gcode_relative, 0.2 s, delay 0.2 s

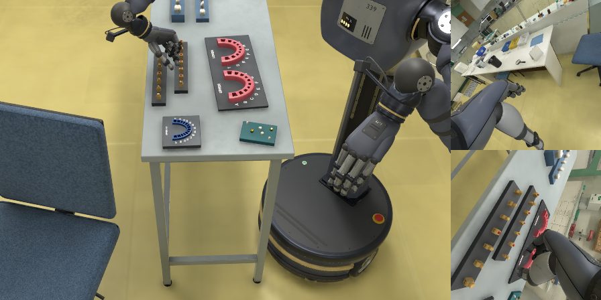R 417 -432 91, -5 74 -67, -89 -33 -30, 11, tips 15 28 124, 15 65 125, 6 44 74, -10 40 66, -21 39 60. L 533 298 334, 0 0 -100, -100 0 0, 96, tips 15 12 123, 21 -106 124, 4 -106 125, -13 -107 122, -28 -104 102. Base. Camera 1223 611 1178, -47 -46 -75, -73 69 3

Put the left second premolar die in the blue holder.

T1 G91 G1 X15.7 Y-8.2 Z4.2 A-7.0 B0.3 C-10.2 S11.0
